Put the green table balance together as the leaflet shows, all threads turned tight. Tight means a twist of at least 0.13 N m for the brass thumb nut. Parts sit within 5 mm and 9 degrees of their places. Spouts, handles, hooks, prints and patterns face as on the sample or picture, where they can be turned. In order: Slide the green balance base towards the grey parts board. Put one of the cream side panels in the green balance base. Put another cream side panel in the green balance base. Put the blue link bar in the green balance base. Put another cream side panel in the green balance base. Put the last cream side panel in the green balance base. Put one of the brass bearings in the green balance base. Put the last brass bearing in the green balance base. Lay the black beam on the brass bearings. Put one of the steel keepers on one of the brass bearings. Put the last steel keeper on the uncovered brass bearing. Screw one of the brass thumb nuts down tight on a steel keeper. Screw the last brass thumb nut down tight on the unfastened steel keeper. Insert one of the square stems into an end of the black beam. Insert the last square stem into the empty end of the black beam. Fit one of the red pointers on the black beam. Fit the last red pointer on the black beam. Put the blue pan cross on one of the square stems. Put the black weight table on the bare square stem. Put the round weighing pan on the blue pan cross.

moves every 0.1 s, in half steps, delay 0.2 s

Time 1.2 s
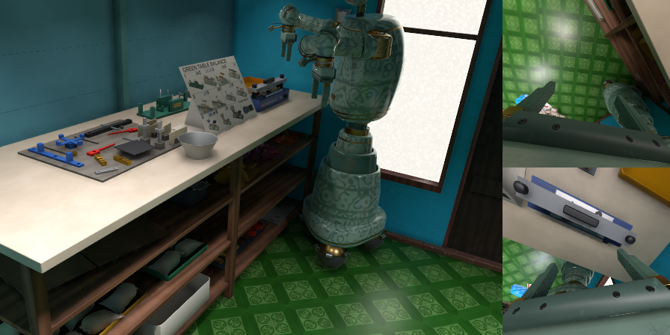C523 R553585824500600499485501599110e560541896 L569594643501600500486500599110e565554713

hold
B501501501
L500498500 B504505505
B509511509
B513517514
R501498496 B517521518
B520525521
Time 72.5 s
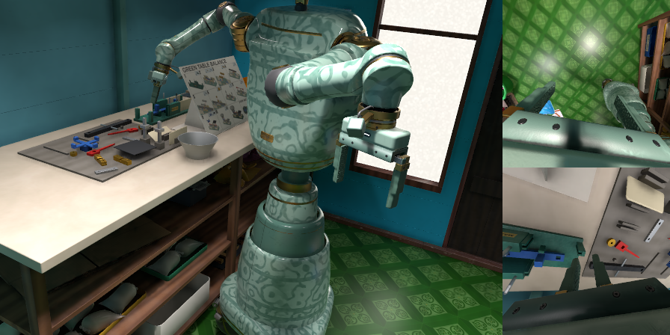C523 R407621700479595479508480402021e479529717 L557582432500600501437500578110e522548492

R512518391484426472500
R512518395486426473500
R514520399491428473500
R511518412495438475500
R509516432497450479500
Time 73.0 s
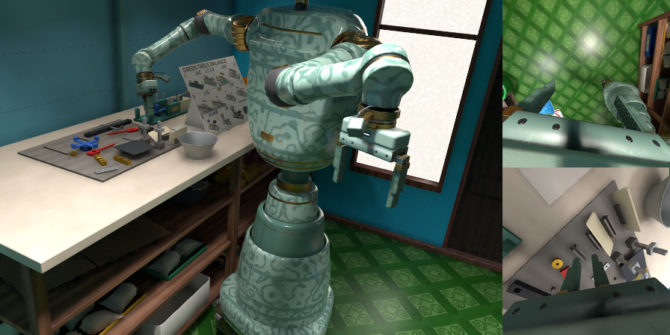C523 R410626670521590462559458431021e457538708 L557582433500600501437500578110e522548492

R507512456499466487500
R505508476500482493500
R502504492501492497500
hold
R500500500
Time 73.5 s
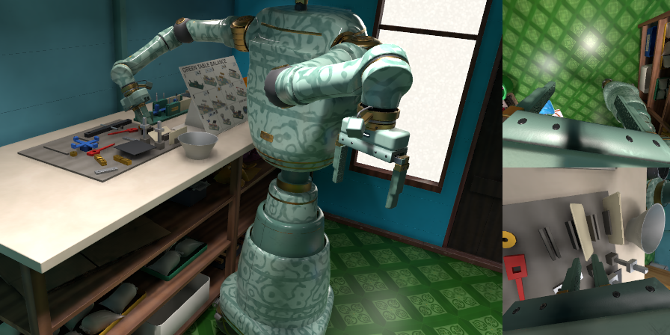C523 R412630654548584474574446460021e441545693 L556582432501600501437500578110e522548492

hold
hold
R503504498
R508512498
R511520496498502501500
R513522495496502500500
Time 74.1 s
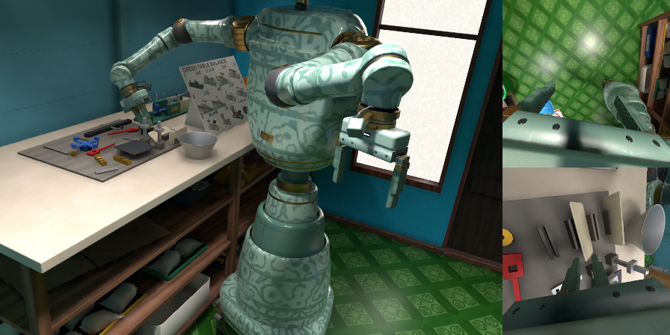C523 R412631654548584475574446461021e441545692 L557582432500600501437500578110e522548492

R515522494
R515520494
R513510495
R511500496499500503500
R510492497503500510500
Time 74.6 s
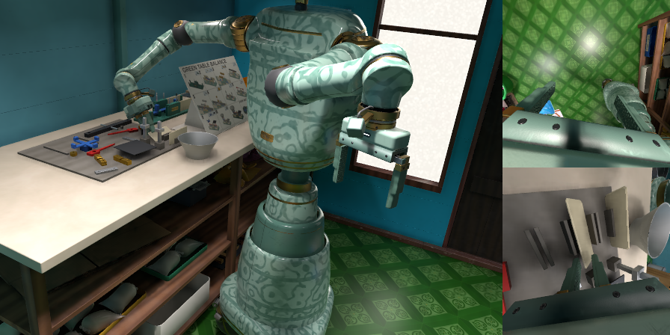C523 R415637652548583473574445461021e441547692 L557582432500600501437500578110e522548492

R510490494508500514500
R512490493511500519500
R510492494512500523500
R511494496513502525500
R511496496514500527500
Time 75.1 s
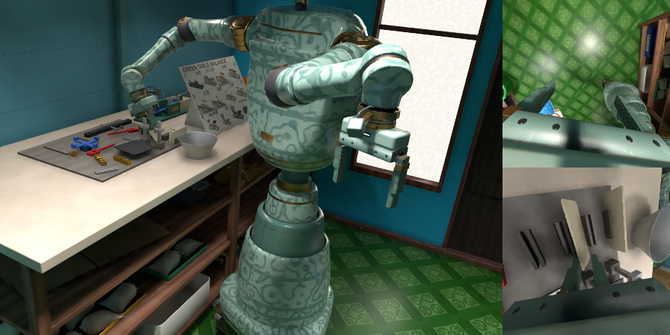C523 R418635651540589477578454458021e444544696 L557582432500600501437500578110e522548492

R511498496515500529500
R511498498515500529500
R514498503513500525500
R515500510512500521500
R517500518509500515500
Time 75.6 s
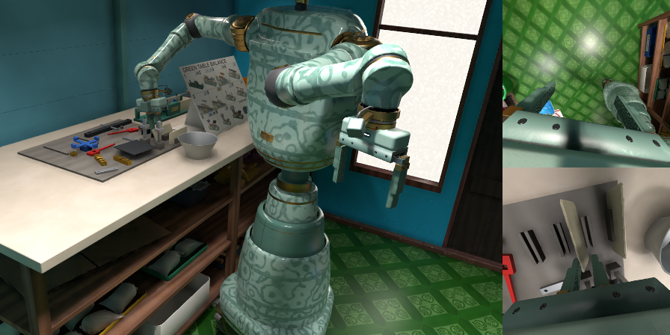C523 R421634650514598490587483454021e450541702 L557582432500600501437500578110e522548492

R519502524507502512500
R519502528505502509500
R516502528504500507500
R512502523e517498513
R508502518502500503500
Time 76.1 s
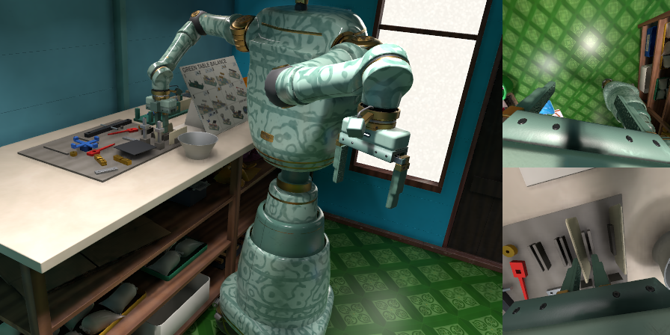C523 R425635655502600497588497452021e455538706 L557582432500600501437500578110e522548492

hold
R502500503
hold
hold
R502500499500500500479
hold
